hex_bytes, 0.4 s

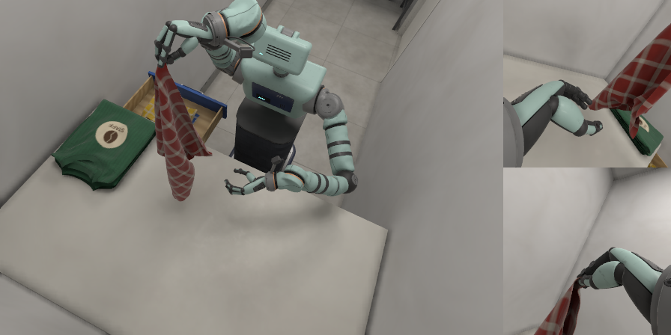R -137 423 439, -60 58 -55, -67 -74 -5, 0, tips 12 38 105, 18 41 105, 4 37 104. L 21 846 386, -77 29 57, 56 -13 82, 35, tips 13 -16 104, 18 -63 105, 3 -63 105. Base. Camera 1898, 9 89 45, 99 -10 0

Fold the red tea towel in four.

7F67F17FA7CC7E78E7FED8008008008008008008008008007AE8097FD7C8A22652916800800800800800800800800800800800800
